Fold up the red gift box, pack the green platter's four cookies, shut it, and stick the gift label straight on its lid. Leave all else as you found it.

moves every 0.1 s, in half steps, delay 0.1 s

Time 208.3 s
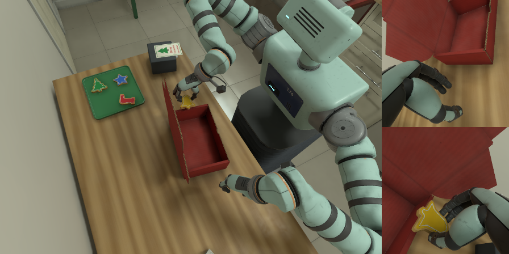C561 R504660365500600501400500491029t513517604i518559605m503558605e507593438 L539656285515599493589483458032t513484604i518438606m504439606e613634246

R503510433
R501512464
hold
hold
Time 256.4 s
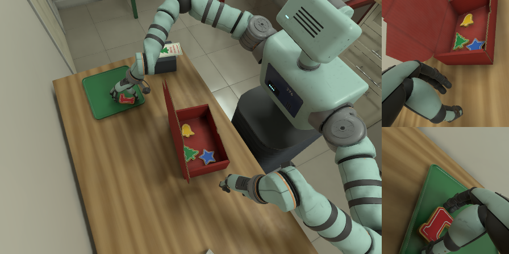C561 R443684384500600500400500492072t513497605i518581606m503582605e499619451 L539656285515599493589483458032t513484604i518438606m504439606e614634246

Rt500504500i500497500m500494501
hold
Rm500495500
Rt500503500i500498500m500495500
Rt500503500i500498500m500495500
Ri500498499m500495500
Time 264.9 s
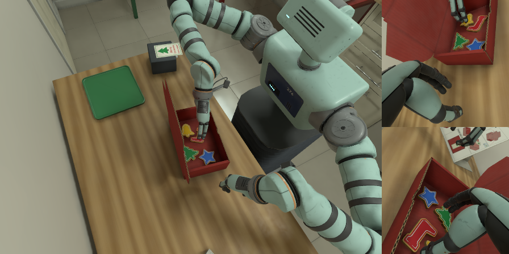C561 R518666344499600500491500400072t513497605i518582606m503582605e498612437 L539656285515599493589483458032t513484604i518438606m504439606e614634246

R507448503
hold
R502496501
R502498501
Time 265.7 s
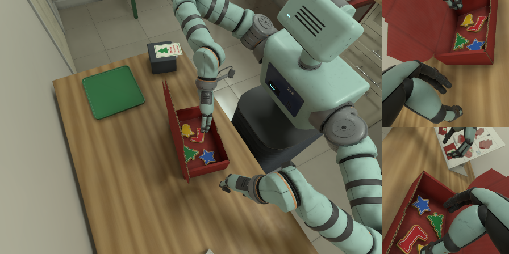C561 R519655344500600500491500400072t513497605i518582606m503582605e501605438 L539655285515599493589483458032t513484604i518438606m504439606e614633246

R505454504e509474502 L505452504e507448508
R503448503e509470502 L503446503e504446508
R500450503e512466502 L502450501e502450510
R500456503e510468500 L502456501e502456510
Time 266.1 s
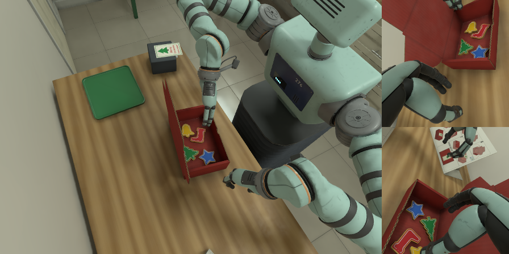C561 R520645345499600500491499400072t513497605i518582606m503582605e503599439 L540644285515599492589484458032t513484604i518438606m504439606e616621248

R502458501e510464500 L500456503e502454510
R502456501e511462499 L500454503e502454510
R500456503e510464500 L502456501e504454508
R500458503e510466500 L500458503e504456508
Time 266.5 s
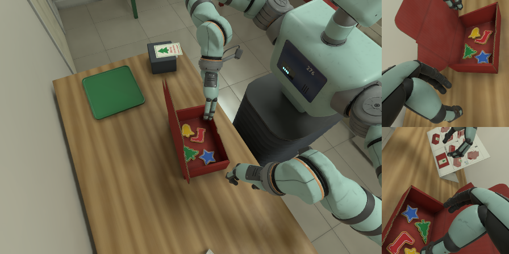C561 R520635344499600500491500400072t513497605i518582606m503582605e505590440 L540634285515599492589484458032t513484604i518438606m504439606e618610250

R502458501e510466500 L499458502e501458508
R500456500e510464500 L500456500e501456508
R499458502e508466499 L502458501e502458507
R502462501e508470499 L500462503e502462507
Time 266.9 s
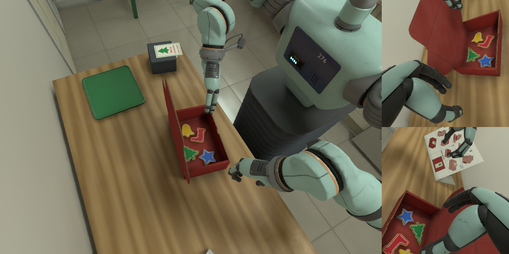C561 R520626344499600500491499400072t513497605i518582606m503582605e508582440 L539626285515599492589483458032t513484604i518438606m504439606e619600252

R502458501e507470498 L500458503e499458507
R500462503e506472499 L499460502e499460507
R500466503e506472499 L500464503e499462507
R499468502e505472497 L502470501e502462507
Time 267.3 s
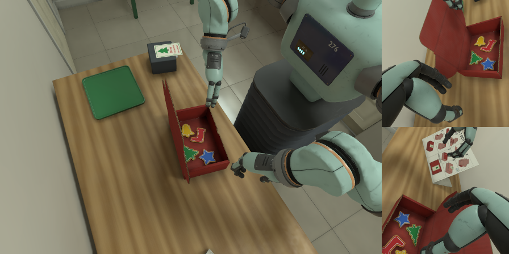C561 R519618344499600500491500400072t513497605i518582606m503582605e510575441 L539618285515599492589483458032t513484604i518438606m504439606e619590253

R502480501500500500500 L502480501500500500500e502474504
R502492501 Le499490502
R499498502 L499498502
hold
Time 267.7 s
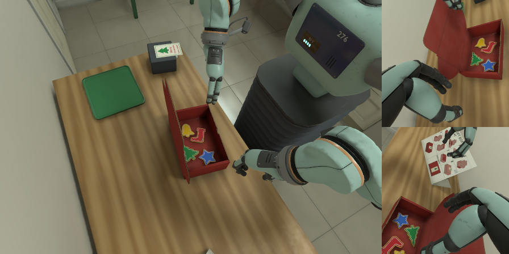C561 R520616344499600500491500400072t513497605i518582606m503582605e511570440 L539615285515599492589483458032t513484604i518438606m504439606e620584254

hold
R503494503500500500500 L503494503500500500500
R505494504 B500501499
B500510489
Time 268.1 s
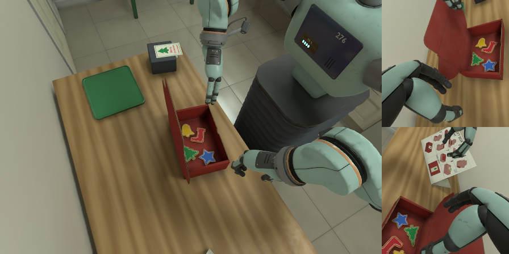C561 R519615344500600500491500400072t513497605i518582606m503582605e511571440 L539615285515599493589483458032t513484604i518438606m504439606e620584254

B500525472
L505498494 B500538456
B500545449
R509496486 B500543453
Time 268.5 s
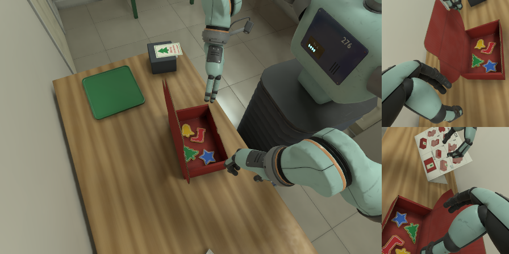C561 R519615345500600499483499401072t513497605i518582606m503582605e519571440 L534614285515598491585483451032t513484604i518438606m504439606e614584246

B500532465
B500515483
hold
hold
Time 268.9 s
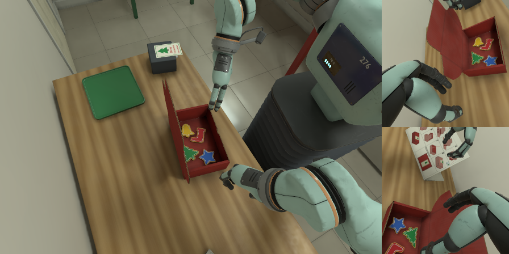C561 R523615339499600501473501404072t513497605i518582606m503582605e531571438 L531615277513599491580484442032t513484604i518438606m504439606e604584235

hold
hold
hold
hold
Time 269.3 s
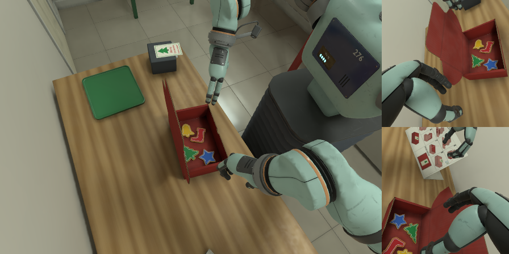C561 R522615343500600500473499404072t513497605i518582606m503582605e531571438 L530614281514599490580483442032t513484604i518438606m504439606e604584235

hold
hold
hold
R496494502495516503500t500502500i500499500m500498500 L503514518498508506500t500498500i500501500m500501500
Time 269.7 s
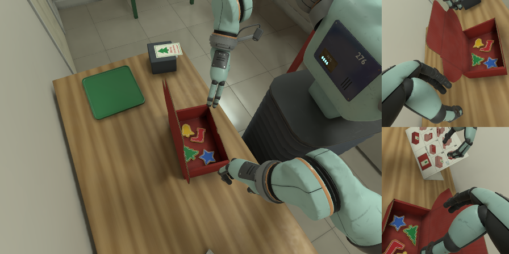C561 R522615342500600500473500404072t513497605i518582606m503582605e531571438 L530615280513599490580483442032t513484604i518438606m504439606e604584235

R491492495491532508500t500508500i500493500m500493500 L507534526498516512500t500497500i499503500m500502500
R484490495490544512500t500512500i500489500m500488500 L509544530497520516500t500499500i500501500m500501500
R478488495489554514500t500511500i500490500m500488500 L508548535498522519500
R475488495486556514500t500511500i500490500m500488500 L507548539499522517500
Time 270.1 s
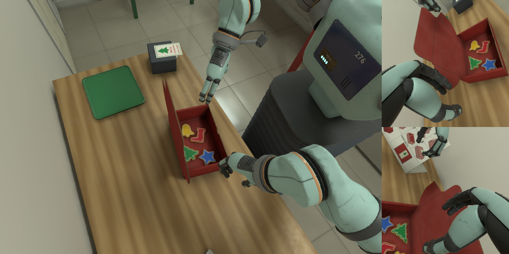C561 R518614341492600495449492414055t513505605i518574606m504573605e531568438 L531623285503599487574489433029t513482604i518440606m504440605e605589235

R475490495485556516500t500511500i500490500m500489500 L506548541497522516500
R477490497486558514500i500491500m500495500 L506548541496522517500
R474488497486558514500t500503500m500496500 L507550539496524517500
R465486492485554516500t500499500i500498500m500499500 L507550539499524517500
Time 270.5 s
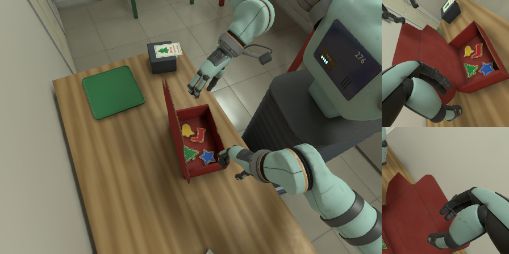C561 R512612339479597490420477445033t513517605i518563606m504562606e531564432 L531634294488598486562496422030t513482604i518439606m504440605e605598235

R453486488486550514500t500503499i500496499m500497499 L505548538499522517500
R446488487490536512500t500502500i500499500m500499500 L505548538496522517500
R443490487495520509500 L507550539496522517500
R446492490498508506500i500501500 L507550539496522517500
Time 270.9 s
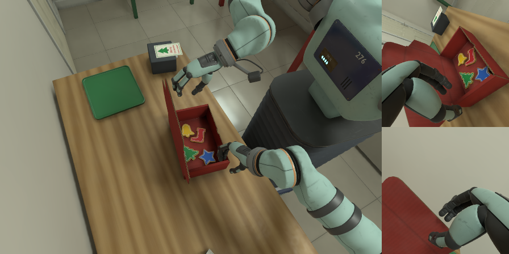C561 R501610336466594490410465474029t513518604i518560605m504560605e531562421 L532646302473595487548502412030t513482604i518439606m504440605e606609237

R458494492 L507550539496522517500
R478494498 L505550535497520516500
R496496502499500502500 L504548529498518512500
L505542519499512507500
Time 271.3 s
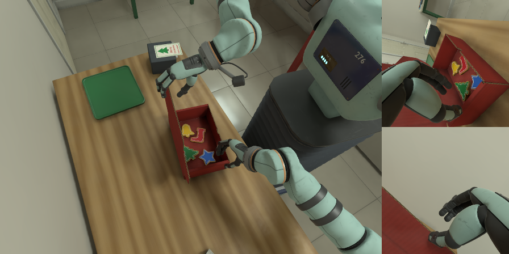C561 R493609335464593490410463476030t513518605i518560605m504560605e530565419 L532657309460591490533505406030t513482604i518439606m504440605e607620240

L504536511499506504500
L502520504
hold
hold
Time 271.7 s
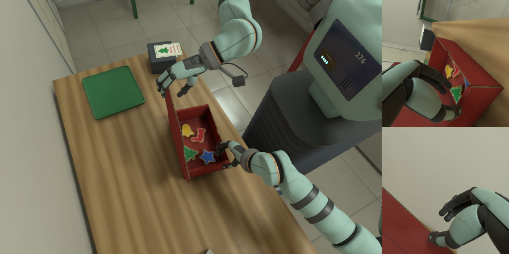C561 R493609334464593490410463477030t513518605i518560605m504560605e530565419 L532664311457590492528505404030t513482604i518439606m504440605e608626242

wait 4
L502494501
hold
hold
hold
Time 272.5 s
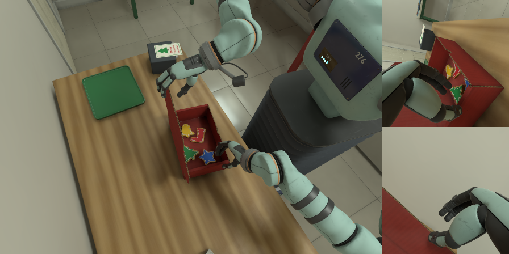C561 R493609335464593490410463477030t513518605i518560605m504560605e530565419 L532664311457590492529505404030t513482604i518439606m504440605e608626242

R503508500500500503500t500506500i500495500m500495500 L501510498t500496500i500506500m500506500
R503520497499500504500 L501524496
R503530497499500504500t500506500i500495500m500494500 L501526498502500501500t500496500i500506500m500506500e511524509
R502534501499500504500t500505500i500495500m500494500 L502522501t500496500i500507499m500506499
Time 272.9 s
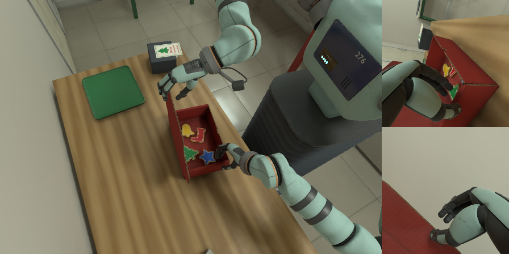C561 R493613334462592490411461477021t513523605i518556605m504556606e529566418 L532667310457590492529505404022t513479604i518444606m504445606e609627242

R503528503499500504500t500505500i500495500m500494500 L502514501t500496500i500506500m500506500
R503522503499500504500t500505500i500495500m500494500 L502506501t500496500i500506500m500505500
R503512503t500505500i500495500m500494500 Lt500496500i500505500m500505500
R503504503499500502500t500505500i500495500m500494500 L503498503t500496500i500506500m500506500
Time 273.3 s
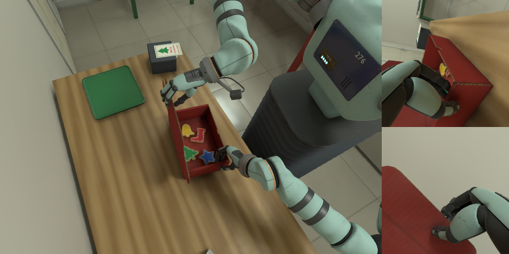C561 R493619334459591490412458477009t513528605i518551605m504549606e528571417 L532670310456590492529506404011t513475604i518451606m504451606e611630244

R503500503t500505500i500495500m500494500 L503500503t500496500i500506500m500506500
Rt500505500i500494500m500495500 L502502501t500499500i500504500m500501500
Rt499500500i500494500m500499499 Lt501494498i499504498m500502498
R503500503499500502500t500507497i499496498m500497498 Lt502487496i499508496m500504497
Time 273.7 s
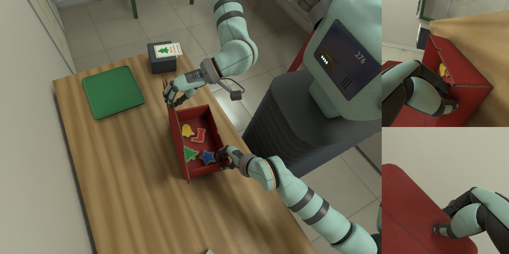C561 R493619334459591489412458477002t513531605i518546606m503545607e528571417 L532671311456590492528506404007t512474605i518455606m504453606e611630244

R516504505498500509500t501514494i499493496m500496497 Lt502483494i499510495m500506497
R532508511496500517500t502520492i499491495m500495497 Li499509495
R547512515493500528500t501517493m500494497e497516495
R556516517492500535500t501515494i499490496m501493496
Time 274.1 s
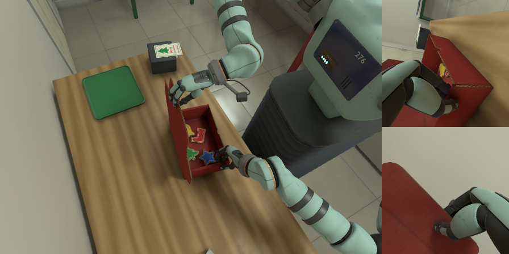C561 R498620335451586487417449478000t513535604i518546605m503545606e528572417 L532671311456590492529506404005t512472604i518456606m503454605e611631244

R559524517491500536500t501513495m501492496e490568487 Li499510495
R554532516489500540500e489612494
R546538514489500542500e497636497
R535542511489500542500e508636499
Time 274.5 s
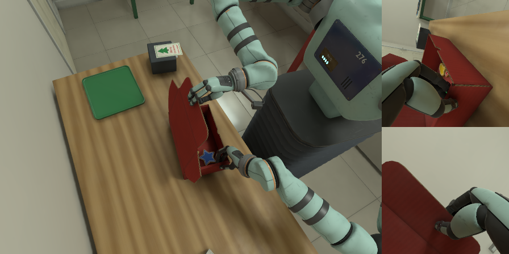C561 R509624338428567481435426483000t513536603i517547605m503546606e526586415 L532671310456590492529506404005t512471604i518455605m503453606e611631244

R518542507490502541500e514610499
R503540503491502536500e515578497
R490538500492500532500e513552497
R480532496493500528500e511536496
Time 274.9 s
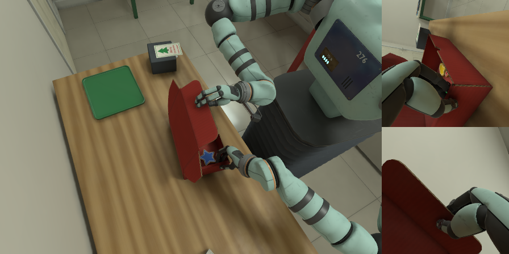C561 R513629339412542477460409490000t513539602i517549606m503549607e528609415 L532671310456590492529506404005t512472604i518455605m503453606e611631244

R475524495494500523500t501511496m501489496e510530498 Lt503486495m500506497
R477518497495500522500e510526498
R481518498495500519500t502513494i500489495m500491496e508524496
R486516499495500516500e508522496
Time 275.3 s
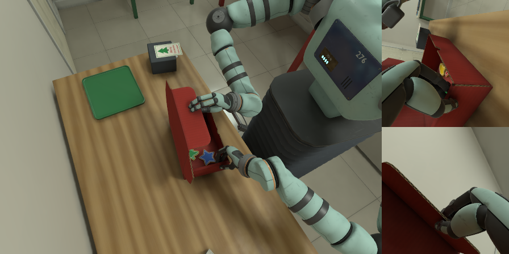C561 R508633338406523476477403494000t513536604i517548606m504548607e531616414 L532671310456590492529506404005t512472604i518455605m503454605e611630244

R493514499497500513500e508520496
R497512500498498509500e507516498
R499508502499498504500
hold
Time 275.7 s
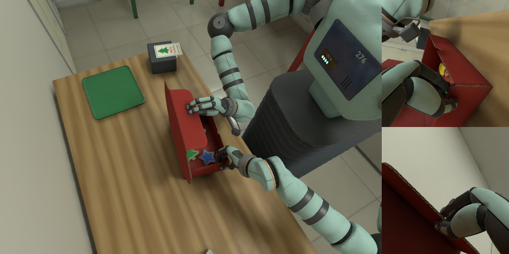C561 R506635337404514475487401496000t513536603i518548605m503549607e532620414 L532671311456590492529506404005t512472604i518455605m503454605e611630244

hold
R502498501500500500500
hold
Rt501515493i499490496
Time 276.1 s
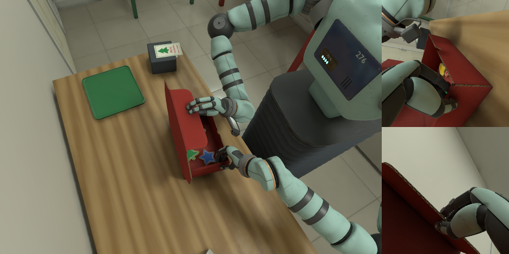C561 R506635337404512475488401496000t513536603i518548605m503548607e532620414 L532671311456590492528506404005t512472604i518455605m503454605e611631244

hold
Rt501509496i499494498m501495498 L502496501t502491497i499506497m501504498
Rt500501500i500499500m500499500 L502494501t500499500i500501500m500501500
R499500502500500497500t500499500i500501500m500501500e503510505 Lt500501500i500499500m500499500
Rt500498500i500501500m500501500e516538521 Lt500501500i500499500m500498500
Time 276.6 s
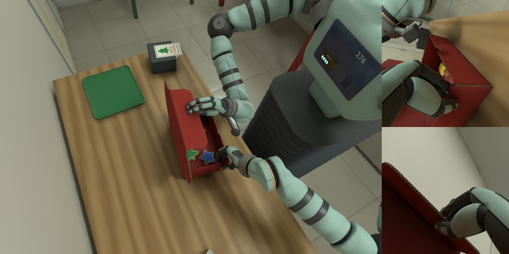C561 R506635337404513475488401496001t513536604i518549606m503549607e532620414 L532671310456590492528506404006t512473604i519454606m503453606e611630244

R502500501t500498500i500501500m500502500e529562534 L502496501t500502500i500498500m500498500
Rt500497500i500501499m500502499e541574536 Lt500502500i500498500m500498500
Rt500491500i500506499m500506498e552578532 Lt500507500i500490500m500491500
Rt500486501i500512499m500511498e561580526 Lt500511500i500486499m500487499
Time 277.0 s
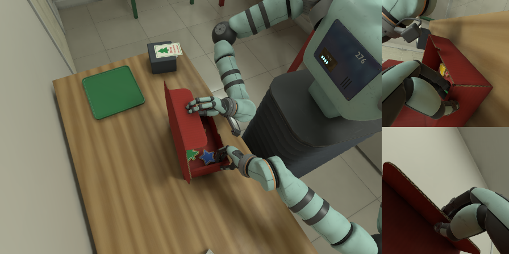C561 R506635337404514475486401497007t513533604i518553606m503553607e538632420 L532671310456590492529506404011t512475604i519451606m503450606e611630244

Rt500486501i499513499m501512498e570582518 Lt501508500
Rt500490501i499510499m501509498e579580510 Lt501504500i499493500m500494500
R500498503i499506498e590576501
Rt500497500i500502499m501500499e597572488
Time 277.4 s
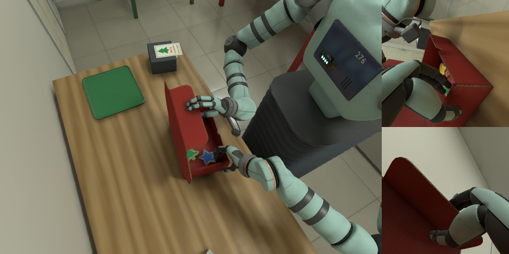C561 R506635337404514475486401496034t513520605i518567605m503566605e553649424 L532671310456590492529506404032t513483604i518439605m503439605e611630244

R509494505501500496500i500499500m501497500e583552487
R523490506503500487500i500498501m500495500e551528495 L502494501
R536478509505502478500i500496501m500494500 L502482501
R542466511508502471500i500495501m500495500 L502470501
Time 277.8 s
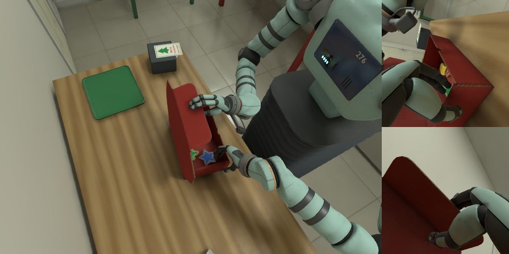C561 R509634338405521475479402495037t513517605i517568605m504566604e569660422 L532670310456590492529506404033t513483604i518438605m503438605e611630244

R542456521515494469500i500495501m500495500 L502456491
R538450536524484470500m500497500 L505446475
R519460549530470488500m500499501 L507442462
R496480559534458512500 L508440449
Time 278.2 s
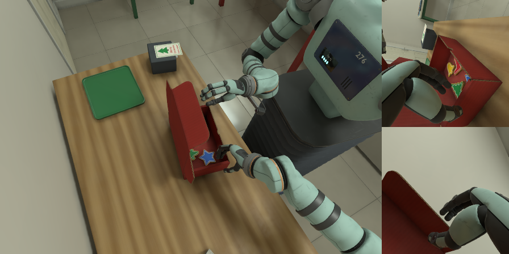C561 R518626343415545473460411478032t513517605i517563606m504561604e574663424 L533660306456590492529506404033t513483604i518438605m503438605e611624240

R482492563534454525500 L501442444499506502500
R478496565533452526500 L494442444499514504500
R477494564533450526500 L486444447501526511500e516470487
R477492564531450528500 L475446451501542518500e501496498
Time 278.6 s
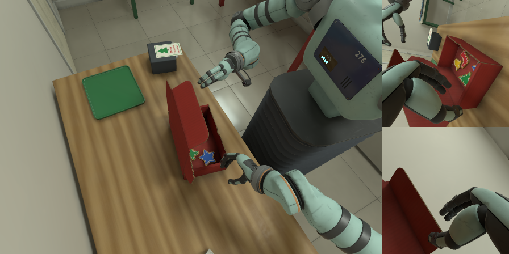C561 R514624356420539454489416447032t513517605i517562606m504561605e562645456 L532648294453588496521506402033t513483604i518438605m503438605e616611234

R475494559533450529500 L467454461501552524500
R472498554534450528500 L463460470501556527500
R467502550535452526500 L458466476501558527500
R462506544535452526500 L456468478500558526500
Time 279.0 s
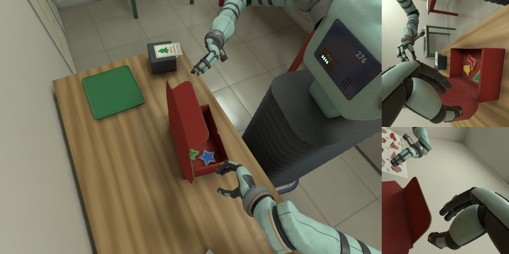C561 R509623368433537436529434431032t513517605i517562606m504561605e564626476 L524638286441579518481507402033t513483604i518438605m503438605e613613235

R457506534534450525500 L458468479500556526500
R455506528534450525500 L459468477500556526500
R454506525534450525500 L459478484500552523500
R455506523535450526500 L460494498499546520500
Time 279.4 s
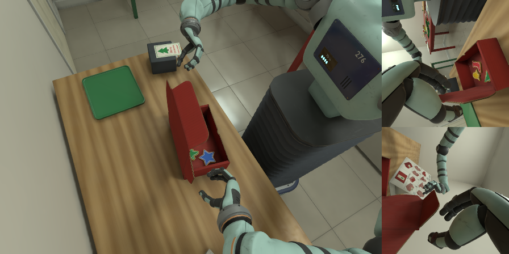C561 R499625375451543424566462435032t513517605i517562606m504561605e558622473 L514631282440566545440500420033t513483604i518438605m503438605e598613242

R457504522534450528500 L469512513499532514500e437504549
R455504520534450528500 L484526523e465522536
R459512513534454525500 L496524520499502502500
R466522501531458522500 L502510507
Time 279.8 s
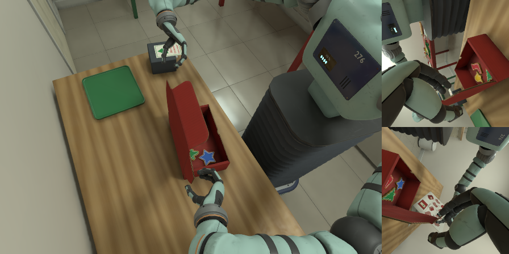C561 R490627379468553421589489456032t513517605i517562606m504561605e542610462 L508634285445562556426495433033t513483604i518438605m503438605e585614251

R481530485523470516500
R497534472
R506528477
R506512492502500501500
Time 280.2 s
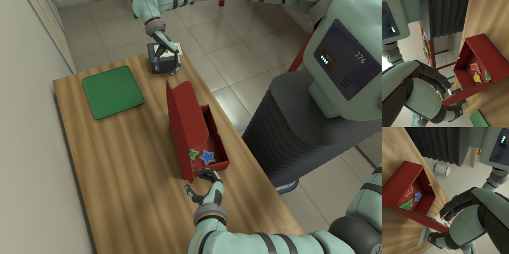C561 R485635375478562424597505476032t513517605i517562606m504561605e534604450 L508636286445562556426495433033t513483604i518438605m503438605e585615252

hold
hold
R503498500
hold
hold
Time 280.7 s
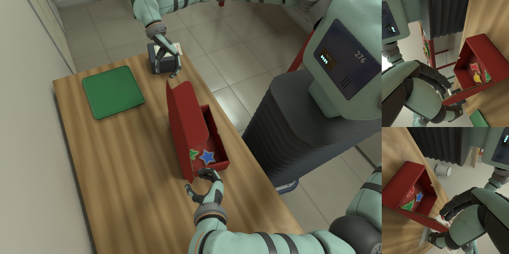C561 R485636375478562425597506476032t513517605i517562606m504561605e534605449 L508636286445562556426495433033t513483604i518438605m503438605e585615252

R503498500
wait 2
L503498500
R504496498e495488496
Re493468499
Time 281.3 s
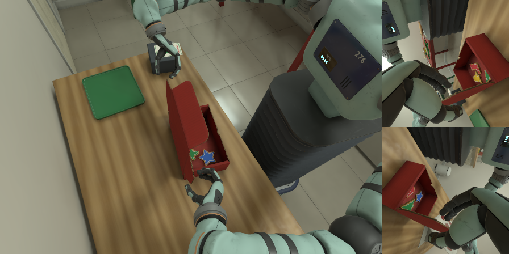C561 R485636375478562425597506476032t513517605i517562606m504561605e534605449 L508636286445562556426495433033t513483604i518438605m503438605e585615252

Re493456499
Re493454497
Re492452491
Re492454488
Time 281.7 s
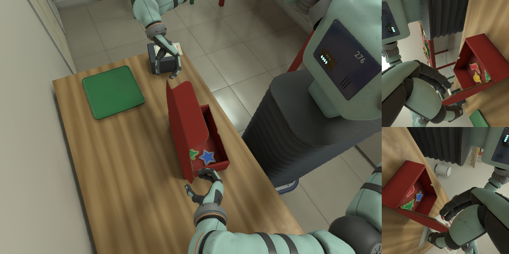C561 R486636375478562424597506476032t513517605i517562606m504561605e533596450 L508636286445562556426495433033t513483604i518438605m503438605e585615251

Re493452484
R504500501t500502500i500496500m499497500e493462484 L503500503t500498500i500503500m500503500
R511510493t500505500i500494500m499495500e497478487 L501508511499500502500t500495500i500506500m500505500
R518526484500500503500i500494500m500495500 L500522523499500504500m500505500
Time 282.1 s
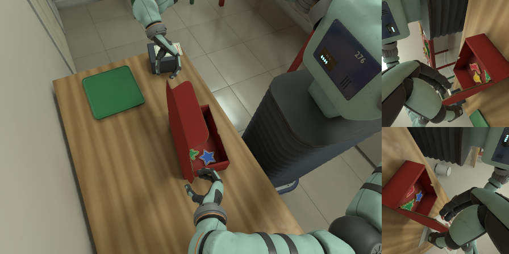C561 R486636375478562424597506476031t513517605i517561606m504561605e532586448 L508636286445562556426495433032t513483604i518438605m503439605e585615252

R516528477499500504500t500505500i500493500m500495500 L497528526499500504500t500496500i500506500m500506500
R512530476t500505500i500493500m500495500 L497532526t500496500i500506500m500506500
R506522479i500493500m500495500 L496522520i500506500m500506500
R504514485t500504500i500493500m500494500 L499512514t500496500i500506500m500506500
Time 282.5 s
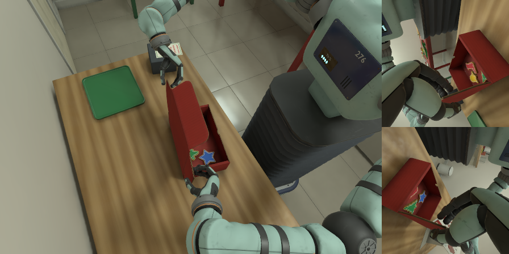C561 R488643370477561424597507476017t513524605i517552606m503554605e531588447 L507643292443561556426493433018t513478604i518447606m503447606e585619254

R503504493t500505500i500493500m500494500 L501504506t500496500i500506500m500506500
Rt500505500i500493500m500494500 L503500503t500496500i500506500m500506500
R506496502t500505500i500494499m500494500 L506498502t499496500i500507499m500502499
R509498502t500501500i500496499m500498500 L509496502t499496500m500500499
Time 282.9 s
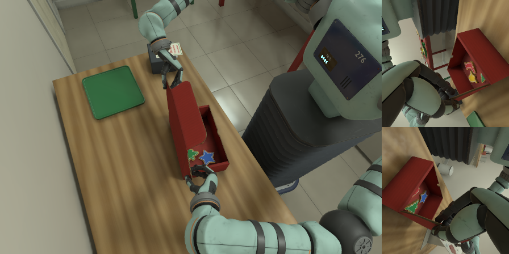C561 R488645368477561424597507476005t513528605i517545606m503547606e531589445 L506645293443561556426493433008t513474604i518454606m503453606e584621255

R509498502t501511496i500492496m500496497 L509496502t501490497i499507497m501504498
R509498502t502524489i499486493m501493495 L509498502t502479491i499512493m501509496
R509498502t504532483i498480489m501489494 L510498503t504471484i498518489m501513494
R509496502 L510496503t504473486
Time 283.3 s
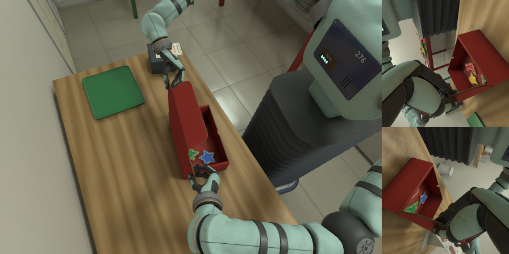C561 R490645368477561424597507476000t513531604i517541605m504545605e531589446 L508645294443561556426493433000t513469603i518459604m504454605e586621254

R510496500500502500500i498479488 L509496502500498500500i498517491m501513494
R510496500500504500500 L509498502500496500500
R512498502500506500500 L509498505500494500500
R513498500500510500500 L511496506500490500500t504473486
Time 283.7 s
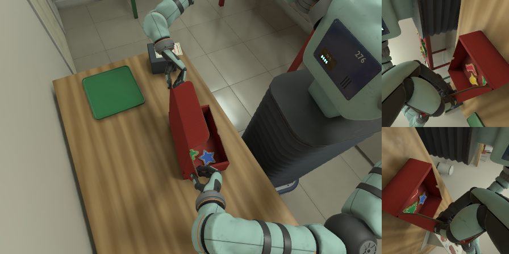C561 R491645369476561425596507475000t512532604i518541605m504545605e532589448 L509645294443561555427493432000t513469603i517460604m507456605e587622253

R514498499497518500500 L514498509502482501500
R519498495497528500500 L516500513502472501500
R526498493497538500500 L519498518504462501500
R530498488496546499500 L521498525504454501500
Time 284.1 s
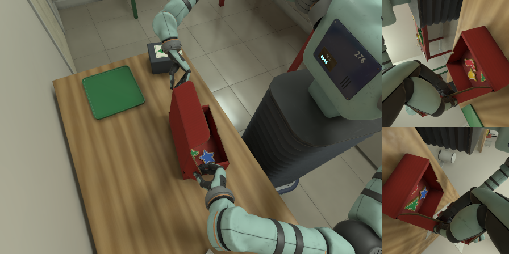C561 R494645368463560429591507459000t513531604i518540605m504544604e535588454 L511645296434561545440493420000t513469603i517460604m507457604e594626251

R532498482496554499500 L519500531504446501500
R533498475496558499500 L518500535504442501500
R531498471496558499500 L514500537506442502500
R526498467496554499500 L507500539505444504500
